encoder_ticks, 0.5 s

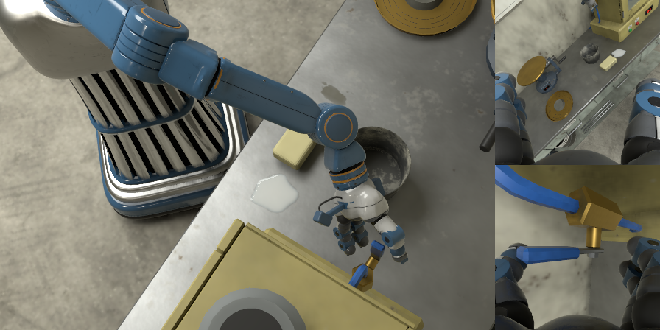R joints 58 53 28 60 71 -46 75, 471 -776 332, 14 -81 -58, -46 46 -76, 94, tips 0 -58 116, 15 58 118, -15 58 118. L joints 1 -12 -6 135 57 57 -48, 336 82 585, 29 -87 -39, -92 -14 -37, 115, tips 0 72 116, 15 -71 117, -15 -71 117. Torso joints 412. Camera 341 -1036 1465, -4 37 -93, 97 -20 -12
2712,2654,2363,2726,2857,1525,2898,94,0,-58,116,15,58,118,-15,58,118,2056,1908,1984,3581,2693,2692,1500,115,0,72,116,15,-71,117,-15,-71,117,412

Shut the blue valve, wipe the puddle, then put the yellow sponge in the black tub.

2763,2564,2340,2956,2683,1515,3164,67,0,-40,116,15,42,118,-15,42,118,2056,1905,1984,3583,2693,2693,1500,115,0,72,116,15,-71,117,-15,-71,117,412
